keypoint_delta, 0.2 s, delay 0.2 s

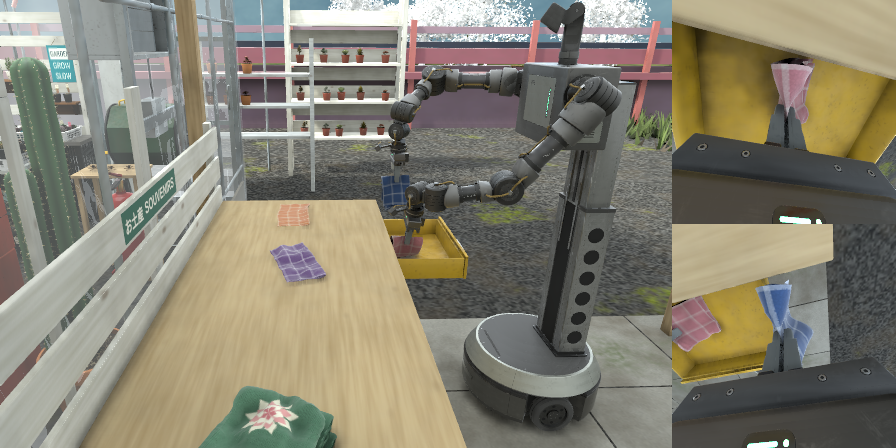R 263 558 2002, 0 100 0, -4 0 100, 2. L 274 712 1690, -11 97 21, -1 -21 98, 2. Base. Camera 1486, 0 36 93, 100 0 0

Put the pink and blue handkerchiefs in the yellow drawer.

R500500500500500505500500496 L493536441495485535494489546 B500500500
